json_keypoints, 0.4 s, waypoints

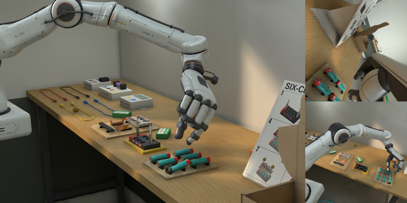R 493 -566 111, -52 4 -85, -8 -100 1, 20, tips 21 37 177, 22 96 178, 8 62 106, -14 57 93, -31 56 84. Camera -331 -1728 567, 51 83 -24, 85 -53 -3
{"arm": {"points": [556.2, -570.4, 213.3, 495.1, -545.6, 111.0, 491.8, -585.7, 111.2], "thumb": [21.3, 37.3, 176.8], "index": [22.0, 95.6, 178.2], "middle": [8.4, 61.9, 106.1], "ring": [-13.7, 57.3, 93.4], "little": [-30.6, 55.7, 84.2]}}

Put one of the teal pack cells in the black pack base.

{"arm": {"points": [555.2, -571.9, 209.6, 495.2, -544.4, 107.0, 491.3, -588.4, 107.0], "thumb": [21.3, 33.8, 176.9], "index": [21.7, 98.0, 178.4], "middle": [8.3, 61.7, 105.9], "ring": [-13.7, 57.3, 93.5], "little": [-30.3, 55.8, 84.3]}}
